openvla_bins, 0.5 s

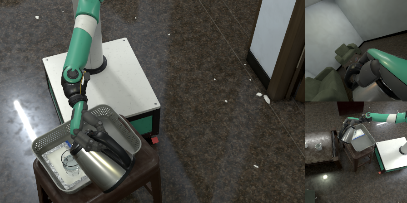R -159 139 1679, 78 62 -2, -54 66 -52, 0, tips 23 52 150, 30 67 152, 6 59 150. Camera 2230, 3 -62 -78

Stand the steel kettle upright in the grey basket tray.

133 117 127 133 120 137 0 128 128 128 128 128 128 128 128 128
